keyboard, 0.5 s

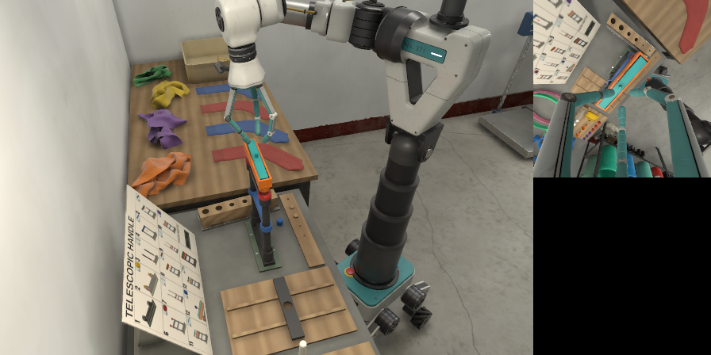R -33 529 775, 11 99 -4, 91 -9 41, 33, tips 0 -23 200, 20 11 199, -20 11 199. Base. Camera 951, -1 65 76, 100 2 0

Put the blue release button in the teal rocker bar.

> d48 f31 s10 i1 e11 j2
